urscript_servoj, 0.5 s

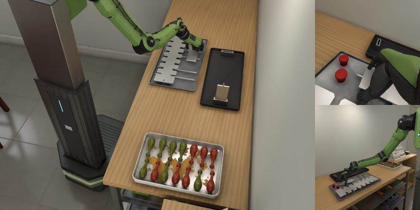R joints 5 34 75 -59 87, 489 -500 23, 28 7 -96, 20 -98 -1, 46, tips 16 5 125, 15 88 125, 6 43 74, -10 40 66. Torso joints 860. Base. Camera -965 -952 1200, 60 29 -74, 42 -91 -1
servoj([0.0918, 0.5890, 1.3160, -1.0355, 1.5258])
rq_move(134)
set_thumb([0.016, 0.005, 0.125])
set_index([0.015, 0.088, 0.125])
set_middle([0.006, 0.043, 0.074])
set_ring([-0.010, 0.040, 0.066])
set_torso([0.860])
set_base([0.000, 0.000, 0.0000])

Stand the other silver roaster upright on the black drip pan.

servoj([0.0909, 0.5903, 1.3172, -1.0362, 1.5269])
rq_move(166)
set_thumb([0.016, 0.011, 0.125])
set_index([0.015, 0.077, 0.125])
